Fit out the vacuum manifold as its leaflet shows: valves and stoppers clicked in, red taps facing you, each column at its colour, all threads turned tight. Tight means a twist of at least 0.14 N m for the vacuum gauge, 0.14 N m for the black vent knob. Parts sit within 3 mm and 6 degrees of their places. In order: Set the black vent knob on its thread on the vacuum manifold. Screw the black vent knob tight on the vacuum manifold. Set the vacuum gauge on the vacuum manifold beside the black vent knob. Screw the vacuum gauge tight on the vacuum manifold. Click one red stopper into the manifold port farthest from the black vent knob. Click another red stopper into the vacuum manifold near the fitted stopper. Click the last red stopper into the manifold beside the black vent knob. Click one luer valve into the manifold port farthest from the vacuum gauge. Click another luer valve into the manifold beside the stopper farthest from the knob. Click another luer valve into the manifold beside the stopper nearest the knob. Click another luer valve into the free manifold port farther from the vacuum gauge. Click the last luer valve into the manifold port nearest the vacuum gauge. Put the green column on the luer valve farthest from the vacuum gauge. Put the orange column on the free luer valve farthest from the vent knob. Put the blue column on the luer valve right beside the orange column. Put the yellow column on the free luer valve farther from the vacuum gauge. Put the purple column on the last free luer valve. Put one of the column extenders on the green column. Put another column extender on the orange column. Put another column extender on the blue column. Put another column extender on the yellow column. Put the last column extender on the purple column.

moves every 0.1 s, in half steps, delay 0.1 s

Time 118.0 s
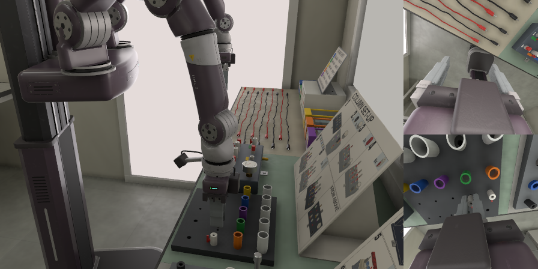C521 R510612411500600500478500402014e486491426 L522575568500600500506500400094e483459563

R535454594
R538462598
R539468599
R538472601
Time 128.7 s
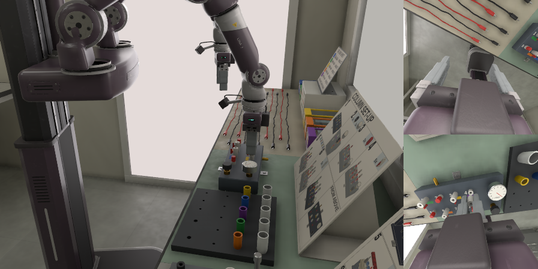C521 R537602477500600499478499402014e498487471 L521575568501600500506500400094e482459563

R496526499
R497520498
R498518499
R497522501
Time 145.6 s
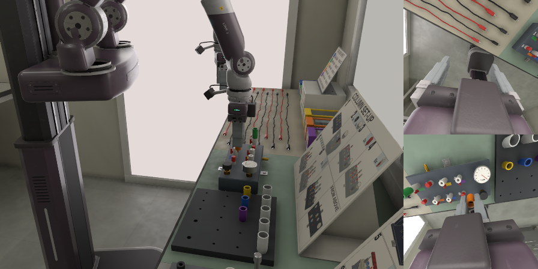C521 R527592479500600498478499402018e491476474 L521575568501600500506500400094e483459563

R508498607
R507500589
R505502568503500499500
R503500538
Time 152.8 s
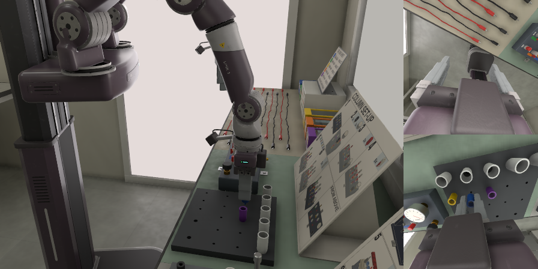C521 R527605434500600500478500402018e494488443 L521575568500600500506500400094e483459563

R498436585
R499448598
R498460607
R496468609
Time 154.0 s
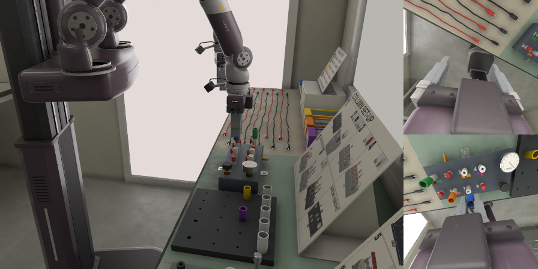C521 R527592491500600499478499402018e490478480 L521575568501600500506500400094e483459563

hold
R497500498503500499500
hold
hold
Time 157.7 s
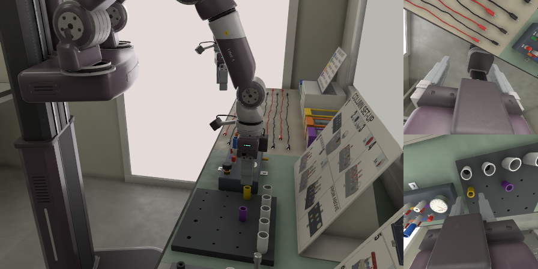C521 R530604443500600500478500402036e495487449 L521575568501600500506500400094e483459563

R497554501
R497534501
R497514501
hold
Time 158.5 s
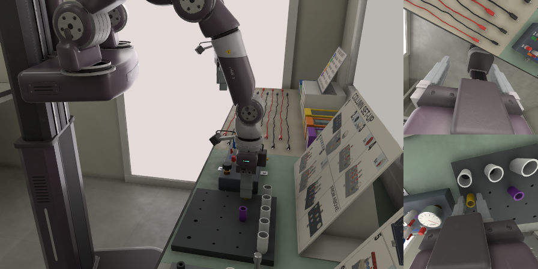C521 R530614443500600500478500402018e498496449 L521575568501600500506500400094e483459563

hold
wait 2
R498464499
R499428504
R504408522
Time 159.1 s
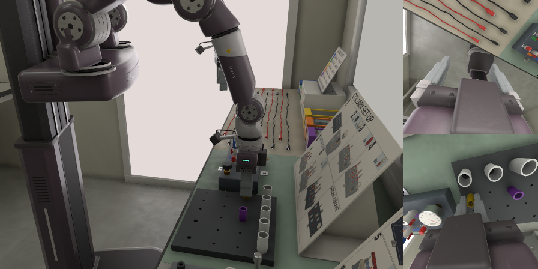C521 R530612443500600500478500402018e497494449 L522575568500600500506500400094e483459563

R507408546
R513422574
R517442593
R520466606
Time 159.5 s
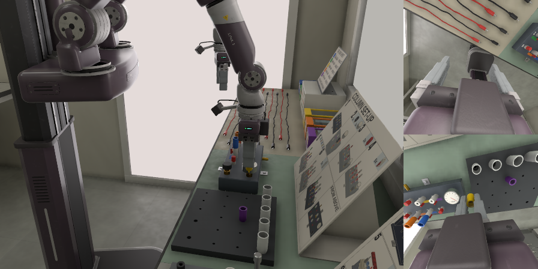C521 R532594451501600500478500402018e494479455 L521575568501600500506500400094e483459563

R521482608
R520498613
R518508609
R515512592
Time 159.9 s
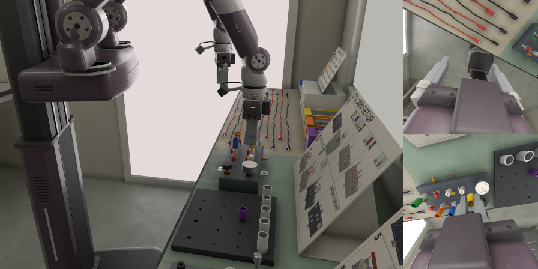C521 R536590473500600499478499402018e494478469 L521575568501600500506500400094e483459563

R512512568
R504506537
R501502513
hold
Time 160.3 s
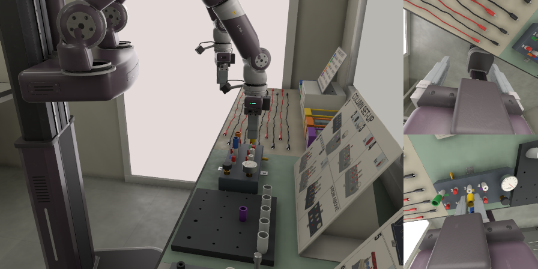C521 R539592488500600499478499402018e495483477 L521575568501600500506500400094e483459563

hold
hold
hold
R497510501
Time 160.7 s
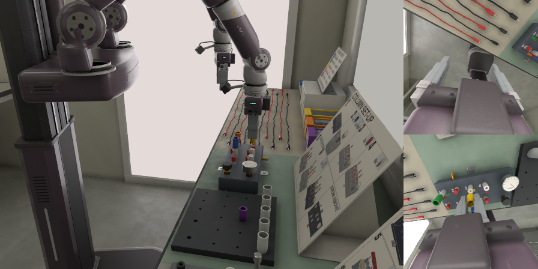C521 R539593488500600499478500402018e496483477 L521575568501600500506500400094e483459563

R496522499
R497524498
R498518499
R498516499
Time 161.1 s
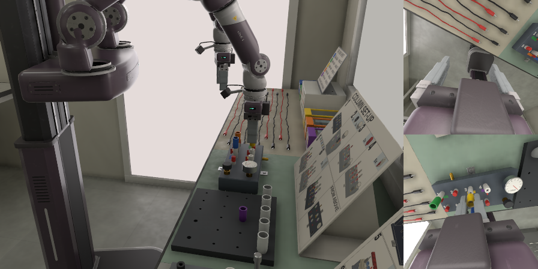C521 R539597488500600499478499402018e496485477 L521575568501600500506500400094e483459563

R497514501
R498508499
R498502499
R498500499
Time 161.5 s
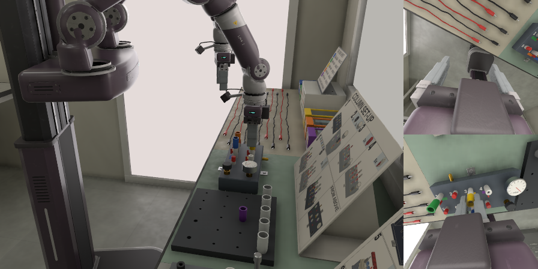C521 R539599488500600500478500402018e497488478 L521575568501600500506500400094e483459563

hold
R498500499500500500518
hold
hold
hold
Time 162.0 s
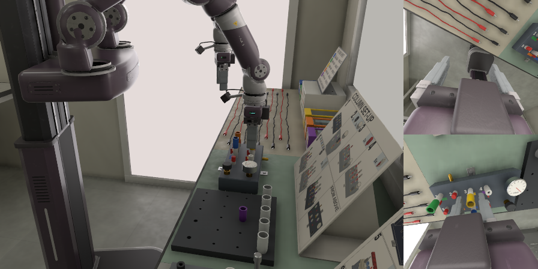C521 R539600488500600499478499402036e497488478 L521575568501600500506500400094e483459563

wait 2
R497464501
R497434493
R490442457
R480474419
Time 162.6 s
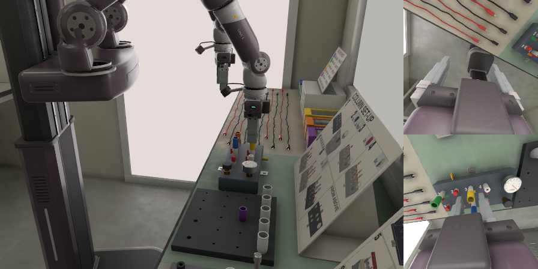C521 R539593488500600500478500402036e496483477 L522575568500600500506500400094e483459563

R477496398
R478504393
R475510394e491502438 Le503502502
R477510395
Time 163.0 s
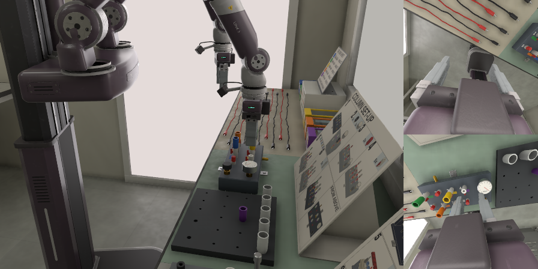C521 R535591466500600500478500402036e493478462 L521575568500600500506500400094e483459563

R476514397
R476518397
R476522397
R476524397
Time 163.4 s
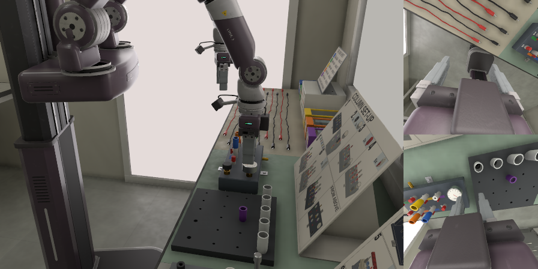C521 R530594445500600501478501402036e492480449 L521575568501600500506500400094e483459563

R477528398
R477532405
R481532422
R486530442
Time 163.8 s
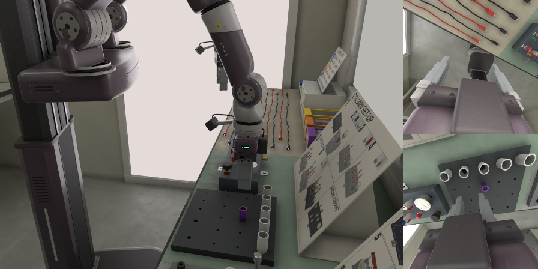C521 R526600427500600501478501402036e491484439 L521575568501600500506500400094e483459563

R491518470
R495506489
hold
hold
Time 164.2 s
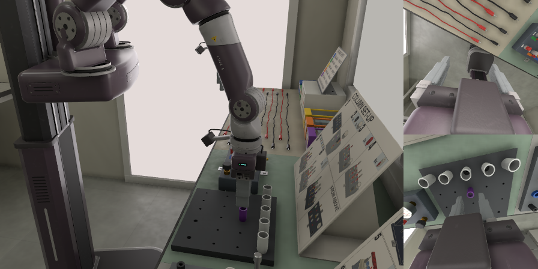C521 R525604419500600501478501402036e491488434 L521575568501600500506500400094e483459563

R497526501
R496554502
R498554503
R499532502498500499500
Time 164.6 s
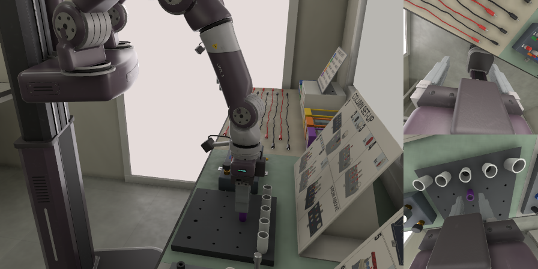C521 R524611419500600500478500402036e493495433 L521575568501600500506500400094e483459563

R497514501
hold
hold
R499498502500500500479
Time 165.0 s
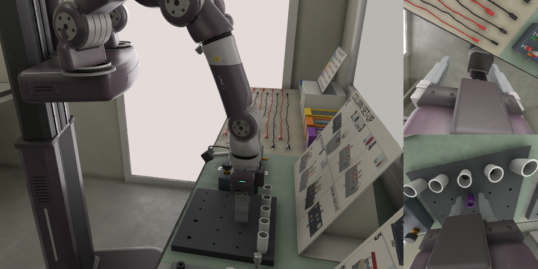C521 R525614419500600500478500402036e493497433 L521575568501600500506500400094e483459563

hold
hold
hold
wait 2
R498472499
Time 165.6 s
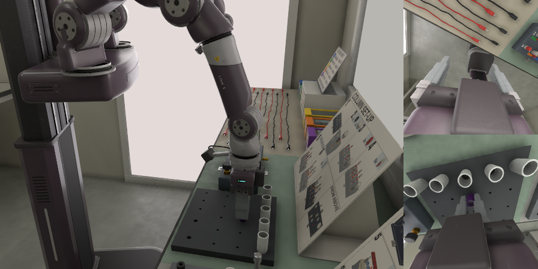C521 R525614420500600499478500402018e493497433 L521575568501600500506500400094e483459563

R499446504
R506432533
R513436567
R515446588
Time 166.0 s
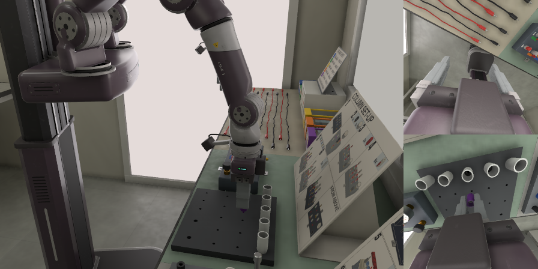C521 R526604424500600499478499402018e492486439 L521575568501600500506500400094e483459563

R519456597
R519466600
R520472603
R520476606
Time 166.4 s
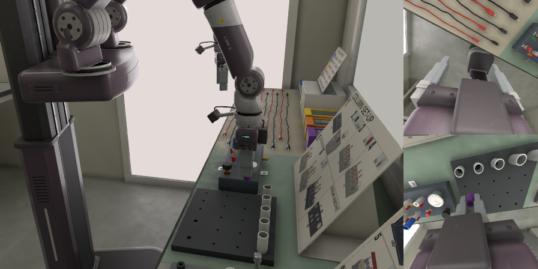C521 R529596441500600499478499402018e493481449 L521575568500600500506500400094e483459563

R519480607
R522486607
R520490603
R515496588
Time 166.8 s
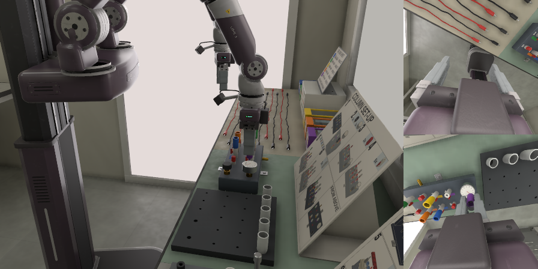C521 R534592465500600498478498402018e494479466 L521575568501600500506500400094e483459563

R510502567
R509502537
R501500513
hold
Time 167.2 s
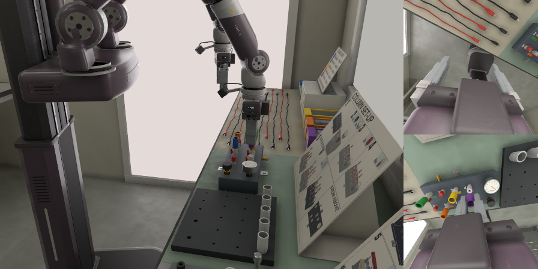C521 R536592477500600498478498402018e494480471 L521575568501600500506500400094e483459563

hold
hold
hold
R498512499503500499500
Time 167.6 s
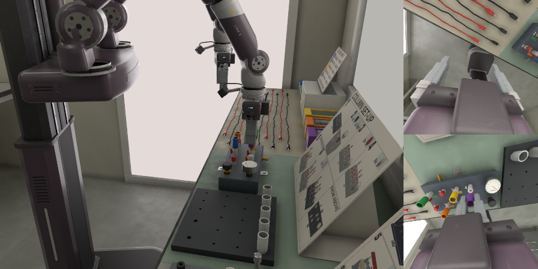C521 R536592477500600499478499402018e494480471 L521575568501600500506500400094e483459563

R498524499
R498526499
R498520499
R497516501
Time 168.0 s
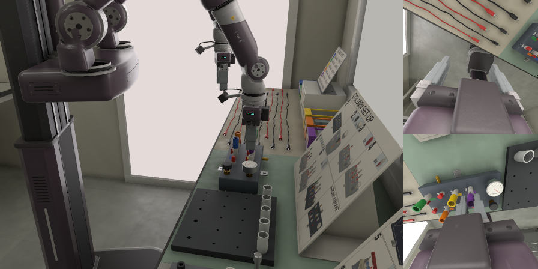C521 R537597477500600500478500402018e496484471 L521575568501600500506500400094e483459563

R497514501
R497508501
hold
hold
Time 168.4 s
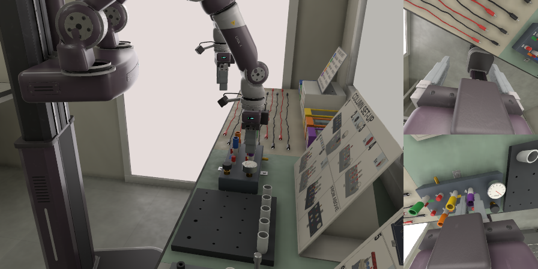C521 R536599477500600500478500402018e497486471 L521575568501600500506500400094e483459563

R498500499500502500518
hold
R498498499500500500500
hold
hold
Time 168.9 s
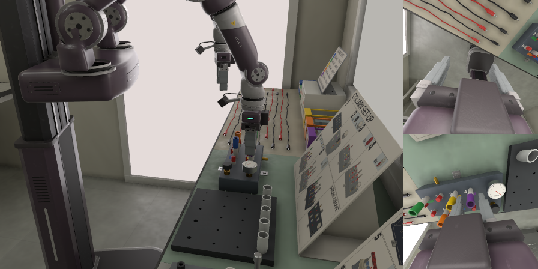C521 R536599477500600500478500403036e497486471 L521575568501600500506500400094e483459563

hold
R500464500
R500434493
R506444458
R513478417500500500503
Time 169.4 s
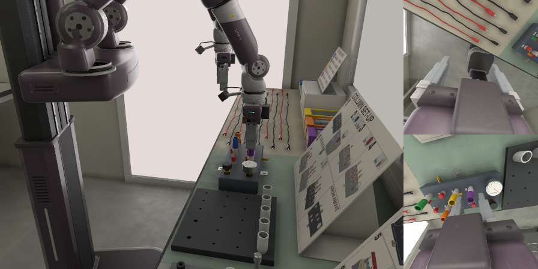C521 R537591476500600500478500403036e494479469 L521575568500600500506500400094e483459563

R517506393
R516522390
R516532395
R512540404
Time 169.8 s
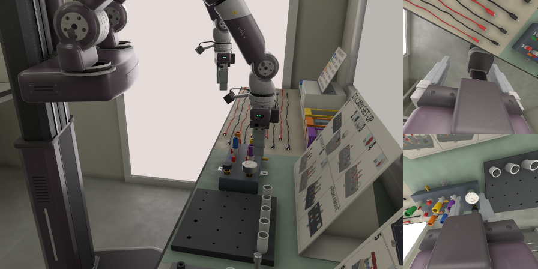C521 R540594455500600501478501403039e497484455 L522575568501600500506500400094e483459563

R508540424
R505538446
R502522472
R501508491
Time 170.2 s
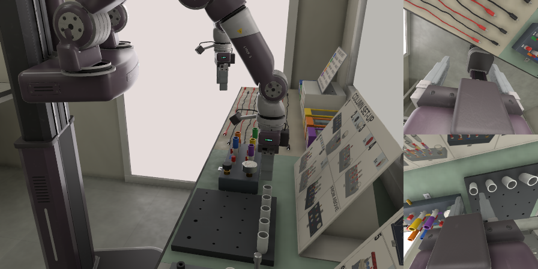C521 R542601441500600501478501403039e499490449 L521575568501600500506500400094e483459563

hold
hold
R498526499498500499500
R498552499
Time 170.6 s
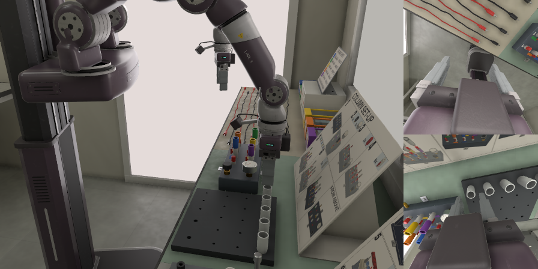C521 R543602440500600500478500403039e499491448 L521575568501600500506500400094e483459563

R498552499
R499534502
R497514501
hold
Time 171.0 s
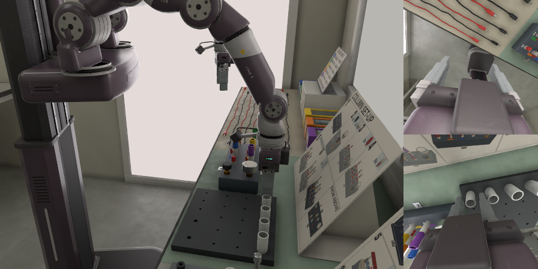C521 R543612440500600500478500403039e501500448 L522575568501600500506500400094e483459563

R497498501
R497500501500500500479
hold
hold
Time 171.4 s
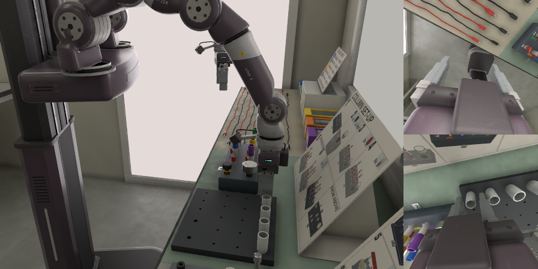C521 R543613440500600500478500403037e501500448 L521575568501600500506500400094e483459563

hold
hold
hold
R499472502
R498446506
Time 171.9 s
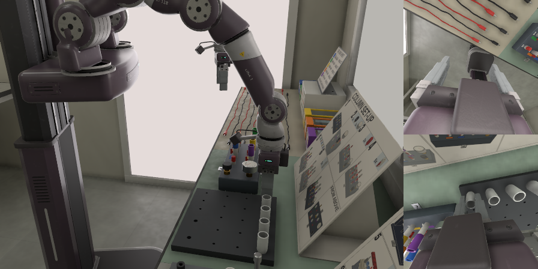C521 R543611440500600500478500403022e501499448 L521575568500600500506500400094e483459563

R499426531
R500420560
R501426585
R501438595
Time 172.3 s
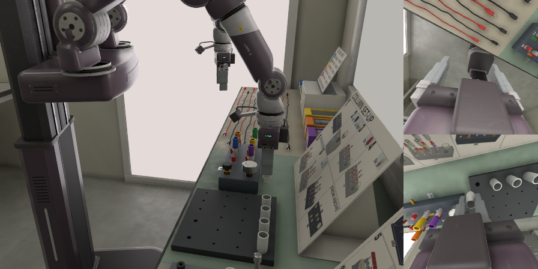C521 R543596450501600499477499403022e498485455 L521575568500600500506500400094e483459563

R501448602
R500454607
R500460607
R501466609
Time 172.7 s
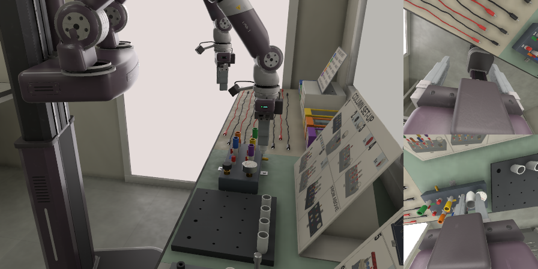C521 R543587469500600499477499403022e496480464 L521575568500600500506500400094e483459563

R501470612
R500476611
R500482614
R500490611
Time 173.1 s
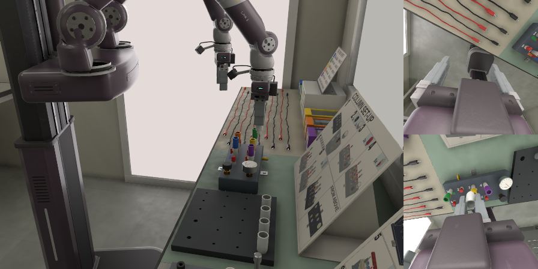C521 R544582492500600499477499403022e494478477 L521575568501600500506500400094e483459563

R499500594
R500506568
R499504538
hold
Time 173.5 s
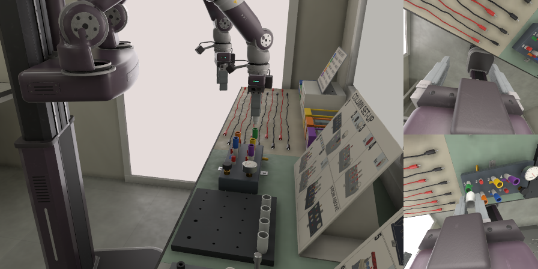C521 R544582510500600499478499403022e494482489 L521575568501600500506500400094e483459563

hold
hold
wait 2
R499500497
R498500496
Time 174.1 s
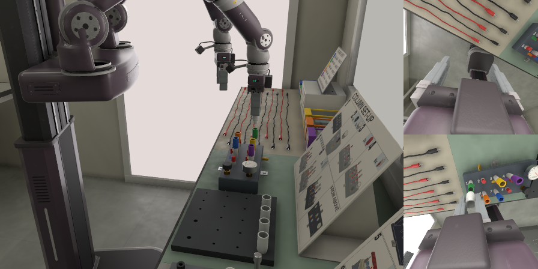C521 R544582510500600499478499403022e494482489 L521575568501600500506500400094e483459563

hold
hold
hold
R498508499
R498520499
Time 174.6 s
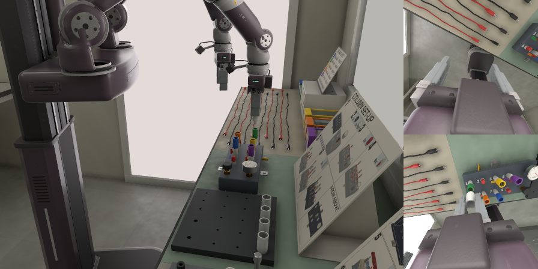C521 R544582510500600499478499403022e494482489 L521575568501600500506500400094e483459563

R498522499
R498520499
R497518498
R497516498
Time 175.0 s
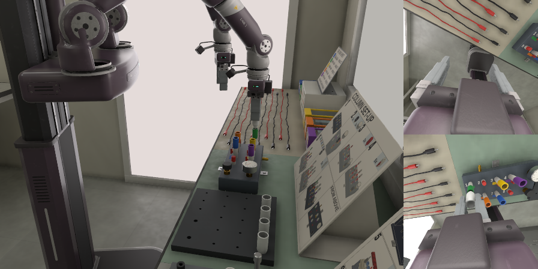C521 R544587510500600499478499403022e495485489 L521575568501600500506500400094e483459563

R498510499
hold
hold
hold
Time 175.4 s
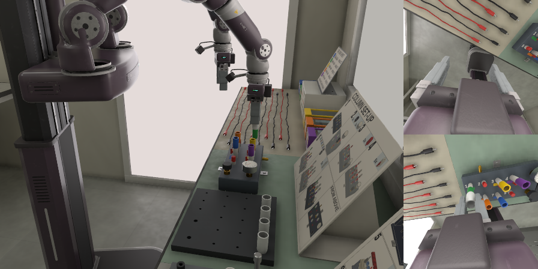C521 R544589510500600499478499403022e496487489 L521575568501600500506500400094e483459563

R497498498502500501516
hold
hold
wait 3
R498464499
